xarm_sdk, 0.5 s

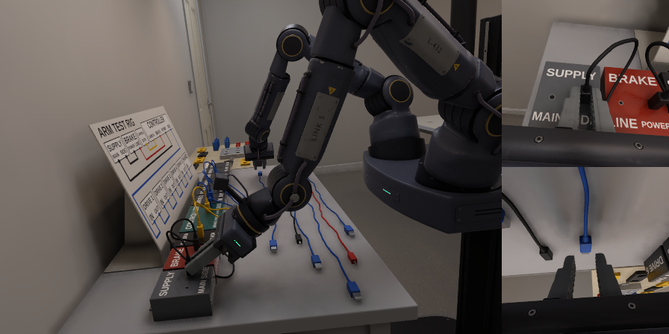R 471 -466 46, 1 -66 -75, 100 0 0, 24. L 628 280 66, 82 0 -57, 0 -100 0, 12. Base. Camera 504 812 371, 0 -97 -25, -99 2 -10
right.set_servo_cartesian([471.2, -466.1, 45.6, 179.7, 41.7, 90.1])
right.set_gripper_position(185)
left.set_servo_cartesian([627.7, 280.1, 65.5, 179.6, -55.1, 0.4])
left.set_gripper_position(92)
base.move(0.0, 0.0, 0.0)

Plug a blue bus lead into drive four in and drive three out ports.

right.set_servo_cartesian([470.4, -466.0, 46.1, 179.7, 41.7, 90.0])
left.set_servo_cartesian([627.6, 280.0, 65.6, 179.7, -54.9, 0.3])
left.set_gripper_position(184)
base.move(-0.1, 0.0, 0.0)
